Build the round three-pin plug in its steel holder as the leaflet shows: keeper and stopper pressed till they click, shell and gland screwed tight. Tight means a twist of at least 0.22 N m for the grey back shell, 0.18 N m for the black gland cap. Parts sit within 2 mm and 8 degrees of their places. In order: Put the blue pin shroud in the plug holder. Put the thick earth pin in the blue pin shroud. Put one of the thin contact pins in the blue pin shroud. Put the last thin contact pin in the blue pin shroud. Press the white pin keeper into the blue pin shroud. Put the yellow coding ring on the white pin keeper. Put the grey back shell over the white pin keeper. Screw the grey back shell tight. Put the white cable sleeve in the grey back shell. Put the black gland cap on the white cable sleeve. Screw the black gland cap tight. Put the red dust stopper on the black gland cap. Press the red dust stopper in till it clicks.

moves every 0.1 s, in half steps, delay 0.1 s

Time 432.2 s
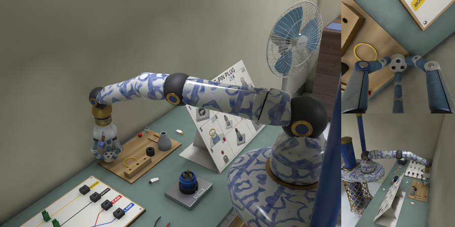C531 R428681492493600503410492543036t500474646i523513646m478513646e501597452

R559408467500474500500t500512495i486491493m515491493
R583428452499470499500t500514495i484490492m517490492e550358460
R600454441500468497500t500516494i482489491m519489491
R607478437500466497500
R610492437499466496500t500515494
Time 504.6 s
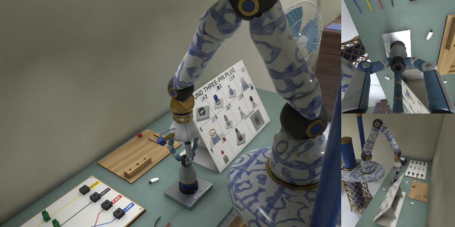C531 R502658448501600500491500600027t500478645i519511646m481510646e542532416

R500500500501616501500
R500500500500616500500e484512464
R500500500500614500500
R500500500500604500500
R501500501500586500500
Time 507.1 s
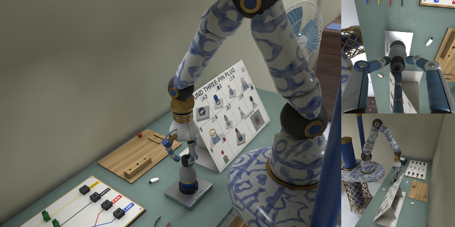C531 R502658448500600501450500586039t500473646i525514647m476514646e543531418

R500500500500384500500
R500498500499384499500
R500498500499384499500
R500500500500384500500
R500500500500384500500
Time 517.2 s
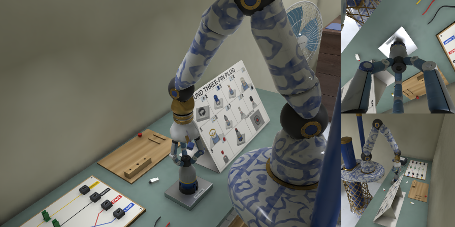C531 R502659448500600500411500546027t500480646i520511646m481512646e544531422

R500500500500588500500
R500500500501564501500e491502481
R500500500501550501500
R500500500500546500500
R500500500500544500500
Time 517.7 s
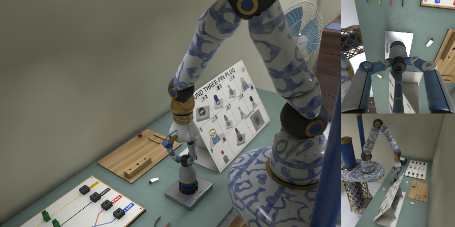C531 R502659448500600500462500593027t500480646i520511646m481512646e541531417

R500500500500544500500
R500500500500546500500
R500500500500546500500
R500500500500544500500
R500500500501544501500
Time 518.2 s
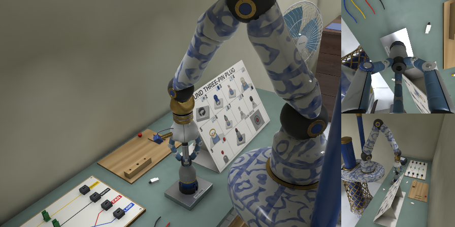C531 R502659448500600500505500600027t500480646i520511646m481512646e540532415

R501500501501546501500
R501500501500546500500
R499500501500544500500
R499500501500544500500
R500500500500546500500i477490488
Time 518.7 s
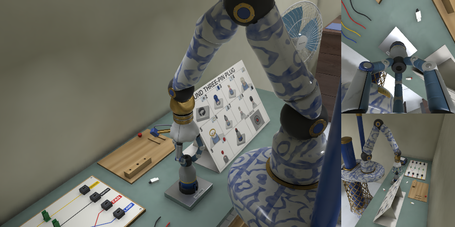C531 R502659448500600500546500589027t500480646i520510646m481512646e539533412

R500500500500546500500
R501500501500546500500e493508480
R501500501500546500500
R500500500501546499500
R500500500501544499500i475493488m518485489
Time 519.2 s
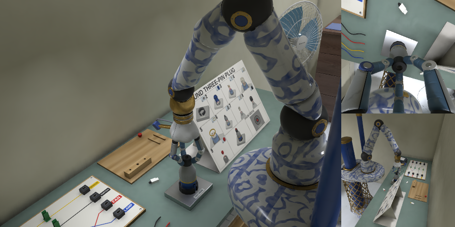C531 R502659448500600500579500561028t500480646i522508646m483514646e537535408

R501500501500532500500t500515493i474495488m517483489
R501500501500522500500i472497487m516481489
R501500501500518500500
R500500500501516501500i472499488m515480489
R500500500500516500500
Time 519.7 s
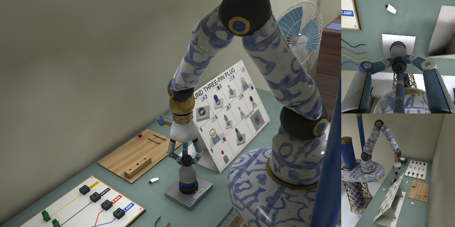C531 R502659448500600500592500539027t500481646i522506646m484516646e536536405

R500500500500516500500i471501488m514478489
R500500500500516500500
R503500500500518500500i471502487
R503500500500518500500t501515493i471503487m514477488
R500500500500496500500
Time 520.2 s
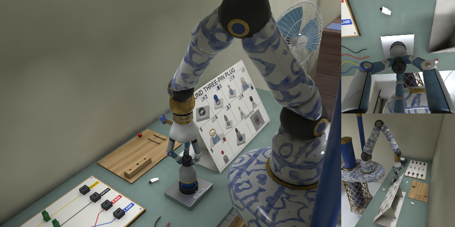C531 R502659448500600500597500526027t500481646i522506646m483515646e535536404

Rt501514493i470504487m513476488
hold
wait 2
Rt501511495i479498491m515487492
Rt500504499i493500498m505494498
Rt500499500i501500500m500501500
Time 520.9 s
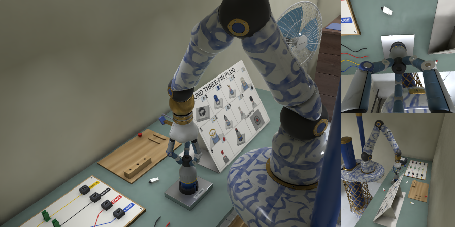C531 R502659448500600500595500530027t500481645i520507646m480513646e535536404

R500498500t500499500i501501500m499500500
R500494500t500498500i501502500m499500500
R500488500t500498500i501503500m498500500
R499466501t500494500i503504500m496501500
R493448507501498501500t500494500i503505500
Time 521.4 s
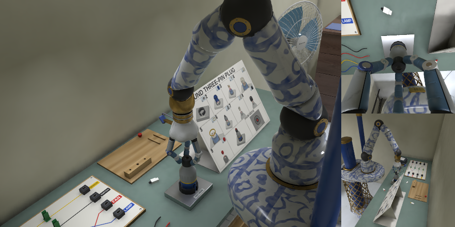C531 R502658448500600500596500529032t500478646i523509646m478514647e536536404

R464452529503488506500m498500500
R430468557508474512500
R411486571516456518500t500499501i500502501
R408496574524440524500
R410498580531434526500
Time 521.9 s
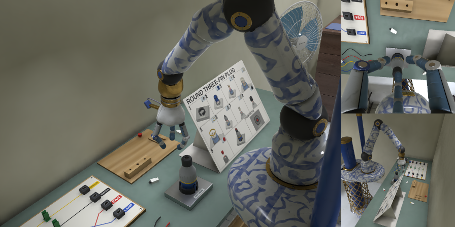C531 R488648459491599506588505547041t500472646i525514646m475515647e537535408

R413498586538434525500
R421498592542436517500
R431498599541438507500
R440500607537438496500
R451500613533438486500
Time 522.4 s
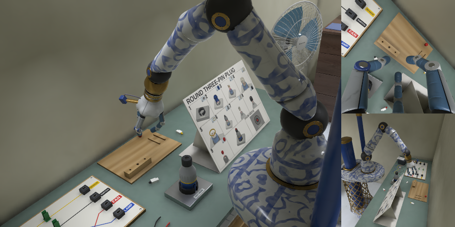C531 R466648483468592524544491589042t500471647i525515647m475515647e529539422

R465498620530438479500
R475502622521438473500
R480514622510438467500
R482534618504436462500e456600604
R484560600495434464500e461624610
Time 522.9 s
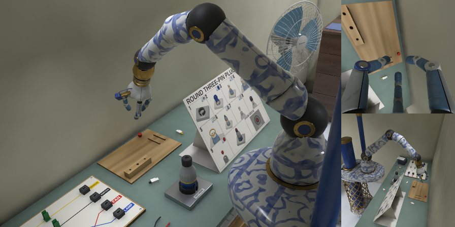C531 R457649516475593526482470594042t500472647i525515647m475515647e519553444

R488584577490436468500
R494600553490448477500
R497608530490460485500
R497590511493476493500
R497566505
